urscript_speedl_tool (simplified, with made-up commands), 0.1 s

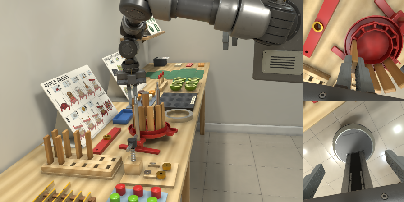R 318 146 1217, 0 100 0, 53 0 85, 110. L -90 336 1113, 0 100 0, 99 0 11, 9. Base. Camera 511, -1 29 96, 100 5 0

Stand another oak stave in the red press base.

right: speedl(in_tool([0.000, 0.000, 0.000, 0.00, 0.00, 0.00]), a=5)
right: rq_move(0)
left: speedl(in_tool([-0.004, -0.002, 0.051, 0.00, 0.00, 0.00]), a=5)
left: rq_move(255)
set_base([0.000, 0.000, 0.00])
